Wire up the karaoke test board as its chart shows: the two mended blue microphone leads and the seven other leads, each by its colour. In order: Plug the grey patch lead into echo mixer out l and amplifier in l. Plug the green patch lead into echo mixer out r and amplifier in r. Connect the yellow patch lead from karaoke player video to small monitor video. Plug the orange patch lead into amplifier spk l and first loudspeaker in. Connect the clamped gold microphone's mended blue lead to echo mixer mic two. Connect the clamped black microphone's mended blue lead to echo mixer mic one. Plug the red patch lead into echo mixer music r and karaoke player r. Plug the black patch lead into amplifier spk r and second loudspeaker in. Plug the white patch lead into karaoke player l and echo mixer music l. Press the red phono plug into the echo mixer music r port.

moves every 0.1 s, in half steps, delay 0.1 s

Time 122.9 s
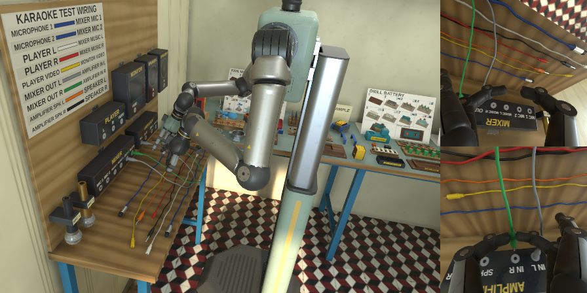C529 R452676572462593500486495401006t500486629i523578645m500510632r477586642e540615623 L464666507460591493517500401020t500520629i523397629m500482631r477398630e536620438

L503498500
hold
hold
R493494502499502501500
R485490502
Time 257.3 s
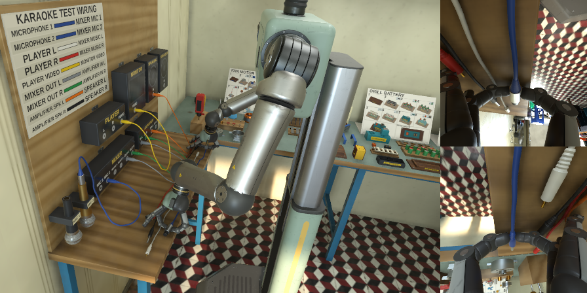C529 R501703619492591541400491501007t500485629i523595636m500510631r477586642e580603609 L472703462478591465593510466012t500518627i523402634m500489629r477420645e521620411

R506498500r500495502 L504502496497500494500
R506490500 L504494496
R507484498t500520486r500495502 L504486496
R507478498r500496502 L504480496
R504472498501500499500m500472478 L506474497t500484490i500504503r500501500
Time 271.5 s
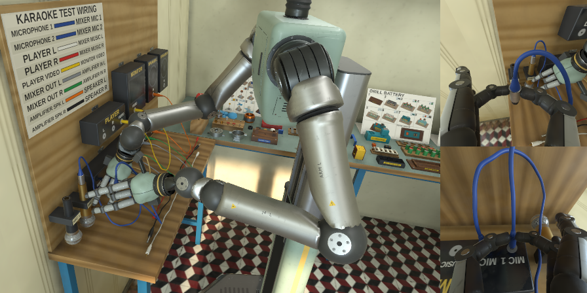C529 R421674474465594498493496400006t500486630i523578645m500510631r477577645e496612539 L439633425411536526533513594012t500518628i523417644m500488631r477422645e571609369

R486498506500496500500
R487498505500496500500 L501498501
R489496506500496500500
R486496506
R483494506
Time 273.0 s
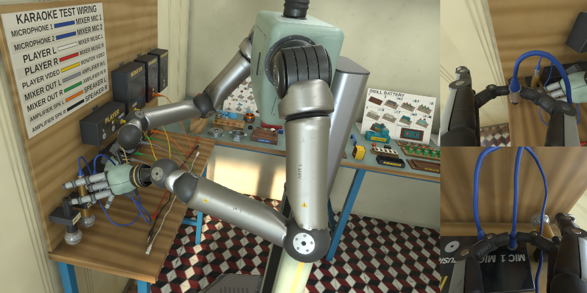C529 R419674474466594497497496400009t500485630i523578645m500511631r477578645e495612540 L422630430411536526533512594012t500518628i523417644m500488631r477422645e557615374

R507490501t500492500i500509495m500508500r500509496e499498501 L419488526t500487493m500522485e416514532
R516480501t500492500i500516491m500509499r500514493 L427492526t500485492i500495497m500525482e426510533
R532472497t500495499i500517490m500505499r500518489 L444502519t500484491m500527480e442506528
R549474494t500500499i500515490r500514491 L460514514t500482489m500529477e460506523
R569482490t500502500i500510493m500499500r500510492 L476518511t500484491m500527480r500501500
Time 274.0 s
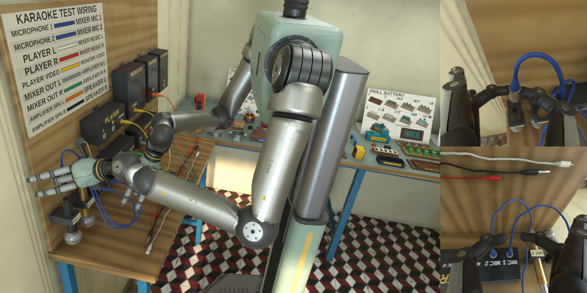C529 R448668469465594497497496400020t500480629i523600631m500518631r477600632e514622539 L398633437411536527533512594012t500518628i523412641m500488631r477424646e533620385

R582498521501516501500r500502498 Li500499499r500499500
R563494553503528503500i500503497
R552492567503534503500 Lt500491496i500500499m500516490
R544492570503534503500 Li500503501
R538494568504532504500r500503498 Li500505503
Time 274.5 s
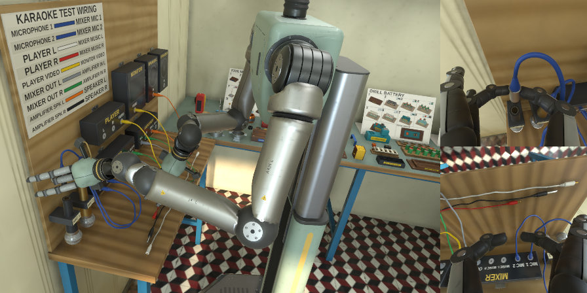C529 R467667480464593506476497403020t500480629i523600631m500518631r477598633e530626547 L398633437411536527533512594012t500518628i523413641m500488632r477423646e533620385

R535494562506530503500 Li500507503
R530494553504526501500r500504496e533500520
R524494544503522503500e526498516
R518496533503516503500 Li500502501
R514498521501510501500
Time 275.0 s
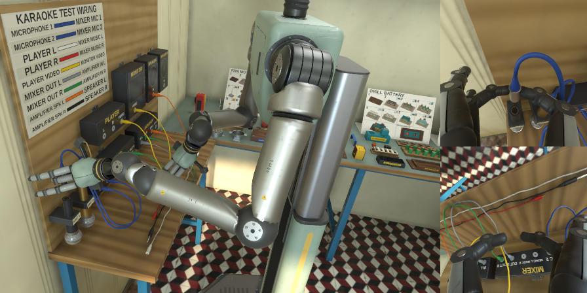C529 R475666495464592519453499412020t500480629i523600631m500518631r477602630e539626555 L398633437411536527533512594012t500518628i523421644m500488632r477423646e532619385

R507498510500506500500
R503498506
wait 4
L503498500
L503498497
hold
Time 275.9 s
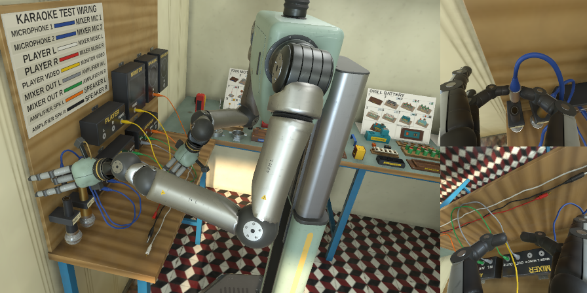C529 R476665497465592520449500414020t500480629i523600631m500518631r477602629e541625557 L398633437411536527533512594012t500518628i523422645m500488632r477423646e533619385

hold
hold
L504506501501498499500
L506518500503498497500
L507526498503498494500
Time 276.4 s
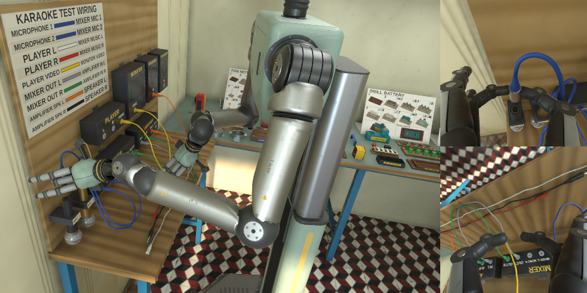C529 R476665497465592520450500414020t500480629i523600631m500518631r477602629e541625557 L399634436411537526532511594012t500518628i523422645m500488632r477423646e533619385

L507530495504498493500
L506528497504498496500
L503522500503498497500
L500516503
L497510503
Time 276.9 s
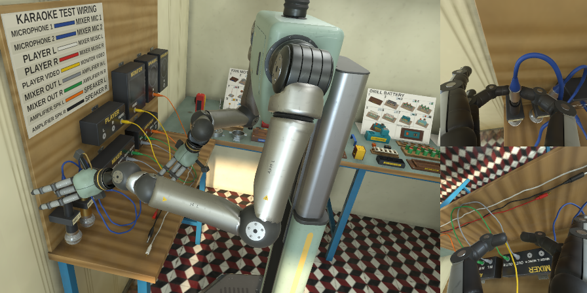C529 R476665497465592520450500414020t500480629i523600631m500518631r477602629e541625557 L399642435412540526531507595012t500518628i523422645m500488632r477423646e534620386

L499508501
L499508501
L500508503
L501508501
hold
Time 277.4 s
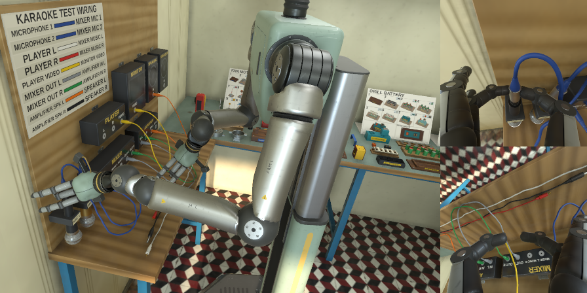C529 R476665497465592520450500414020t500480629i523600631m500518631r477602629e541625557 L398645436412540526531507595012t500518628i523422645m500488632r477423646e534621388

hold
hold
hold
L503502500
L503508500
L506512500
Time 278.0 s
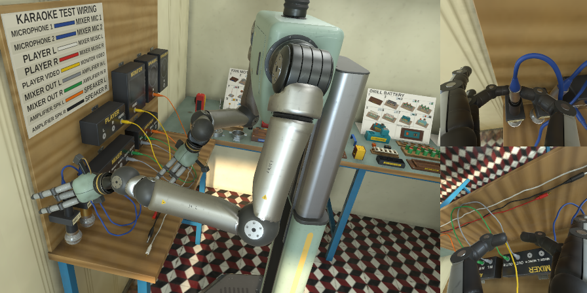C529 R476665497465592520450500414020t500480629i523600631m500518631r477602629e541625557 L398645436412540526531507595012t500518628i523422645m500488632r477423646e534621388

L506514500t500490495m500517489r500499499
L503516500t500488494m500520487
L503514500t500487493m500523485
L506516500t500485492m500525483e498500496
L506520500t500483491m500527480
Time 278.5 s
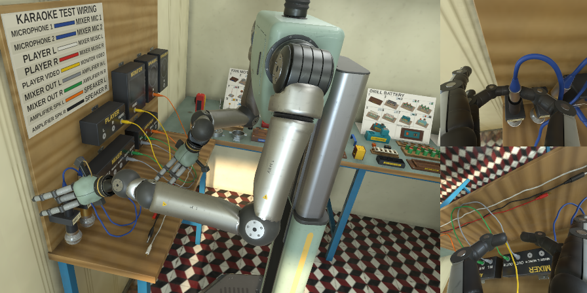C529 R476665497465592520450500414020t500480629i523600631m500518631r477602629e541625557 L398647436412539526531507595012t500518628i523422645m500488631r477422645e534621388

L504522498t500482490m500529478
L504524498
L504524498
Lt500482489
L507516498
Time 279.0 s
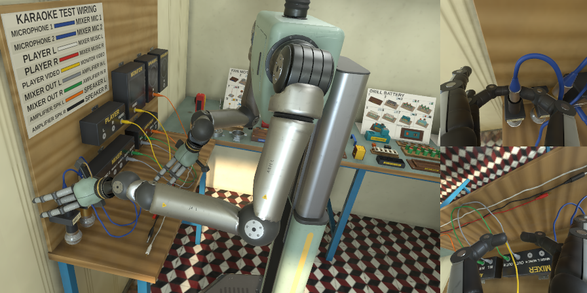C529 R476665497465592520449500414020t500480629i523600631m500518631r477602629e541625556 L398649436412539526531507595011t500517628i523422645m500488631r477422645e534621388

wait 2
L507512498
L506506500
L506502500
L506496500
L506492500
L504488501
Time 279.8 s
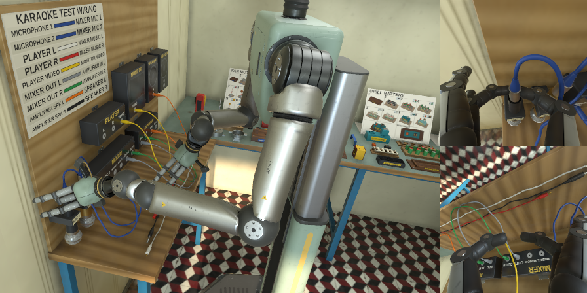C529 R476665497465592520450500414020t500480629i523600631m500518631r477602629e541626556 L398648436412540526531507595011t500518628i523422645m500488631r477422645e534621388

L504488501
hold
hold
R508502512500502500500t500501500m500499500 L504496501
R512504525500506500500 L506504500
R519506539499510501500 L506512500
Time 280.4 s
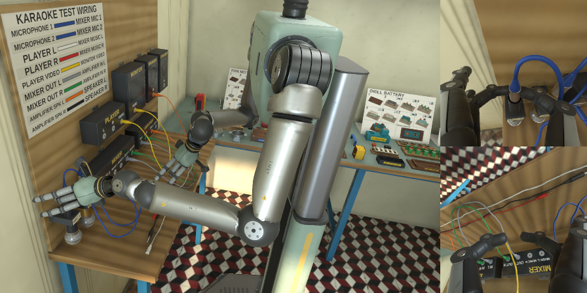C529 R476666498465592520449500414020t500480629i523600631m500518631r477602629e542625557 L398648436412540526531507595011t500518628i523422645m500488631r477422645e534621388

R522508550500512503500 L506518500
R525512567501516501500
R532514578500520500500
R533514588499522501500 L504512498
R533514591499522501500 L504508501
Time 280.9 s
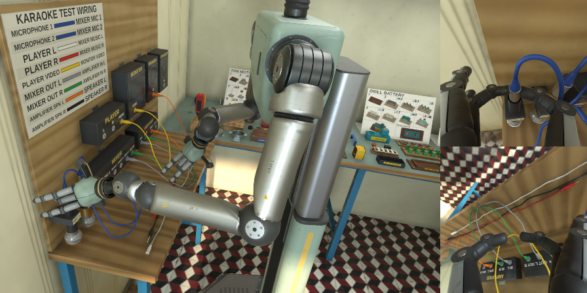C529 R483668514468591525438499422018t500481629i523600631m500517631r477602629e548621571 L398648436411539526531507595011t500517628i523422645m500488631r477422645e534621388

R534514593499524501500 L503504503t500487493i500494497m500521485r500494497
R535516595499524501500 L503500503t500498499i500486492m500504495r500486492
R534516593499522501500 L503500503t500505501i500482489m500492499r500481489
R534516593499522501500 Lt500507501i500484489m500490499r500485490
R535514595499524501500 Lt500507501i500487491m500490500r500489492
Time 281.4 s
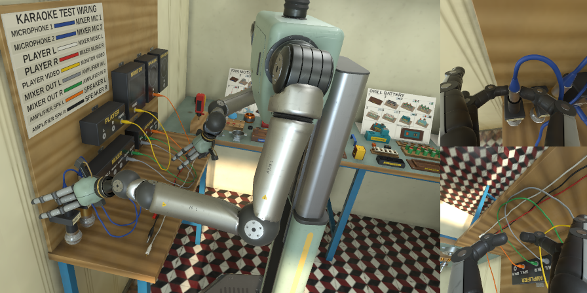C529 R492673540472591530422497437018t500481629i523600631m500517631r477602629e557607592 L398648436412540526531507595015t500518628i523410639m500485631r477410638e534621388

R535514595500524500500 L504498498t500499500m500499500r500493494
R534516593500524500500 L515498495m500503500
R532516592499524501500 L528500490t500496500m500505500
R532514589500522503500e488424549 L543500485
R529514584501520501500e482432543 L559498483
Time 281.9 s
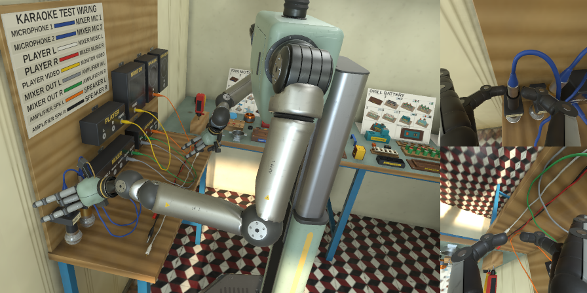C529 R501677566479591535410496457018t500481629i523600631m500517631r477602629e563587608 L401649436412540526531507595021t500520628i523397629m500481630r477398629e537621387

R524510571500518500500 L576498480e565488465
R522510556500514500500 L589500474e577482457
R517506540500510500500 L601500470
R511502526499506501500 L604500470
R508500512 L601500473497502500500
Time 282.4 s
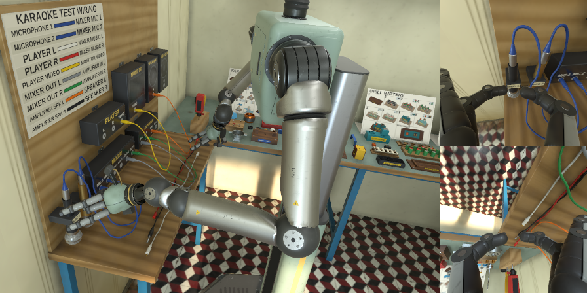C529 R507681585484591538404495471018t500481629i523600631m500517631r477602629e560573616 L423649429412540526531507595019t500519629i523397629m500483630r477398629e556617377

L598504476493504496500
R501500499 L581508485483508492500
L561512496475512488500
L543516504470514486500e502478472
L531516507470514486500
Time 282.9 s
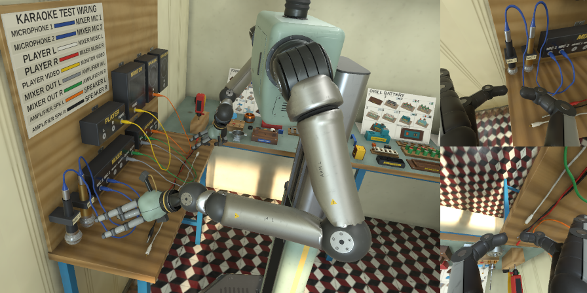C529 R508681586484591538404494472018t500481629i523600631m500517631r477602629e559571617 L447650425416548525537517591019t500519629i523397629m500483630r477398629e574607368

L527516509470514486500
L527514509470514486500
L527514509468514484500
L529516507470514483500
L529516510471514484500
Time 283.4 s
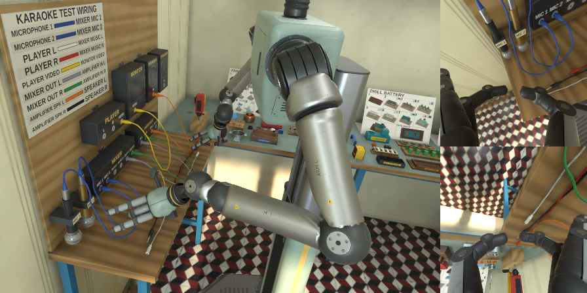C529 R508681586484591538404494472018t500481629i523600631m500517631r477602629e559571617 L455655427427566519552536577019t500519629i523397629m500483630r477398629e571606365

L529516510471514484500
L529516510471514481500
L530518511471514481500
L530518511471514481500e456508498
L529518510472514480500e437500486
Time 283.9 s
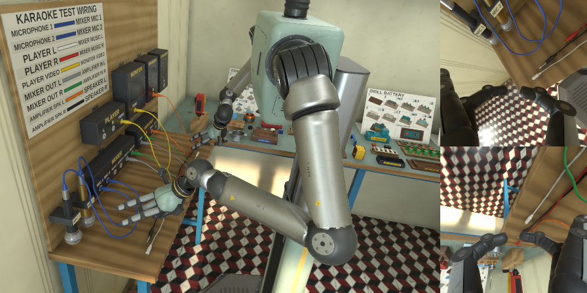C529 R508681586484591538404494472018t500481629i523600631m500517631r477602629e559571617 L463661430441580507568545557019t500519629i523397629m500483630r477398629e565609367

L529518510472514480500e421494479
L530520509472514480500e417494484
L533520509472514480500e429500497
L533518511475514480500e447508514
L536520514475516480500e463516526
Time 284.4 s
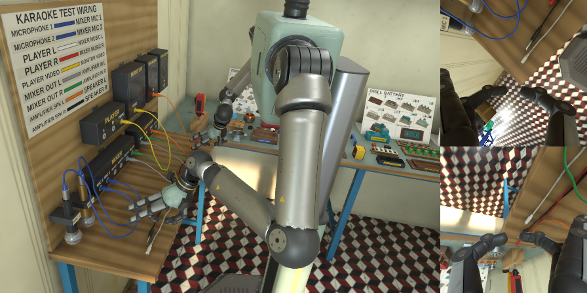C529 R508681586484591538404494472018t500481629i523600631m500517631r477602629e559571617 L471666432456589491583544534019t500519629i523397629m500483630r477398629e544607362

R503498500500502500500 L536520514474516478500e473522532
L533520514475516477500e480526539
L533522514476516478500e486526542
L534524513476516478500e488524540
L533522511478518477500e490524540
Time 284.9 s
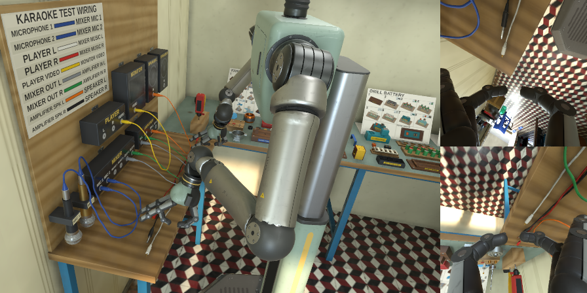C529 R508681586484591538404494473018t500481629i523600631m500517631r477602629e560571617 L480673436472592474594532511019t500519629i523397629m500483630r477398629e536612370

L533520511478518477500e493522540
L533520511481516480500
L527518509484514482500
L524514506487512485500
L517510505491508489500
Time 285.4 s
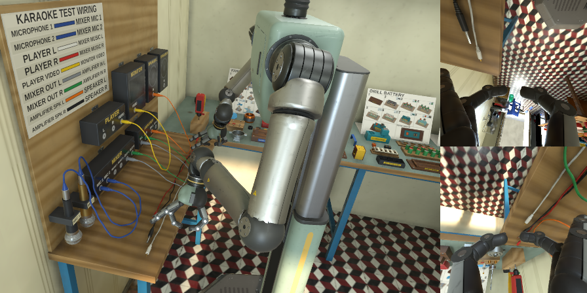C529 R508681587484591538404494473018t500481629i523600631m500517631r477602629e560571617 L489679439485590459599512491019t500519629i523397629m500483630r477398629e534618381

L511508502493506493500
hold
L504500498
hold
hold
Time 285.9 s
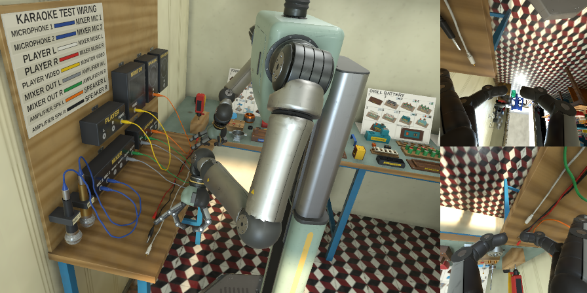C529 R508681587484591538404494473018t500481629i523600631m500517631r477602629e560571617 L491680440488588455599506486019t500519629i523397629m500483630r477398629e534619384

L501498499
hold
R503500497 L500500497
hold
R503498497
hold
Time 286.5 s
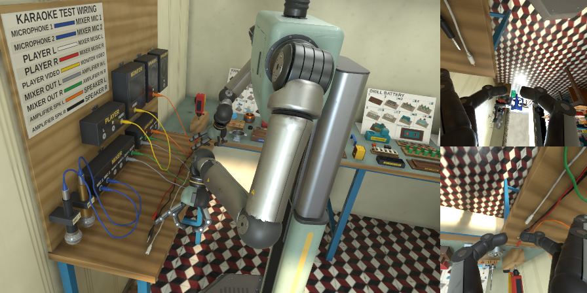C529 R508681586484591538404494473018t500481629i523600631m500517631r477602629e560571617 L491680440488588455599506486019t500519629i523397629m500483630r477398629e534619384

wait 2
B500497497
B498486488
B495471476
B493459465
B493453460
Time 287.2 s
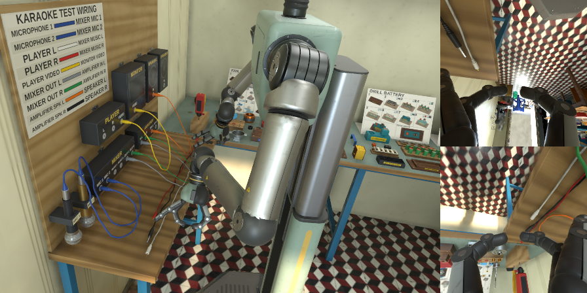C529 R512680593486591539403495477018t500481629i523600631m500517631r477602629e566571623 L490681447486589456598506482019t500519629i523397629m500483630r477398629e531619391

B493452460
B493458465
B495470473
B497485486
R498492485
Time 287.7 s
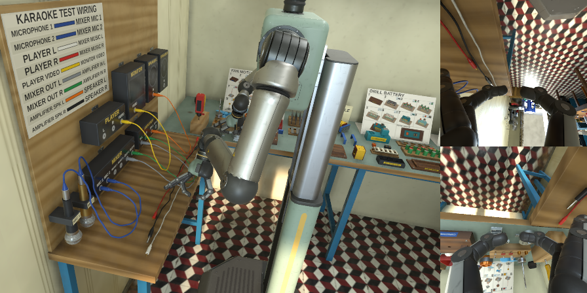C529 R533682625491591539401494490018t500481629i523600631m500517631r477602629e589571645 L492680484480588457595506469019t500519629i523397629m500483630r477398629e524619419

hold
hold
hold
hold
hold
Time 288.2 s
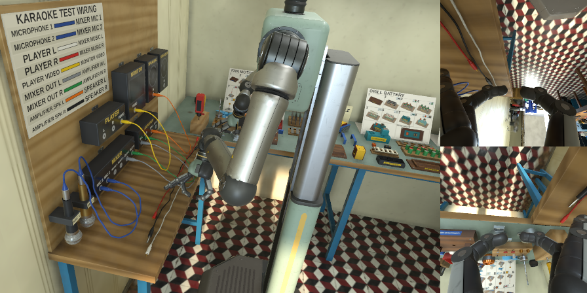C529 R534681624491591540401495491018t500481629i523600631m500517631r477602629e591571645 L491681483480588458595506468019t500519629i523397629m500483630r477398629e523619420

hold
hold
hold
L500500497
R492502503 L494502500
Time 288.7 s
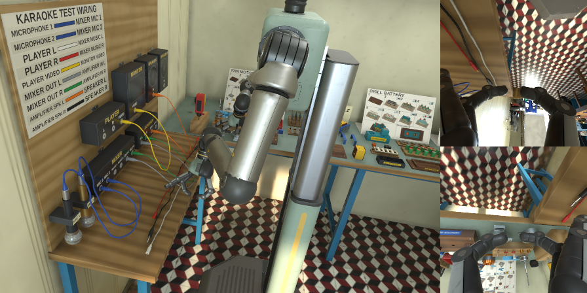C529 R534681624491591540401495491018t500481629i523600631m500517631r477602629e591571645 L492681483480588458595506468019t500519629i523397629m500483630r477398629e524619420

R479506505 L487506499
R466512507 L477510498
R454514509 L469514496
R445516509 L460518496
R440518512 L455522496
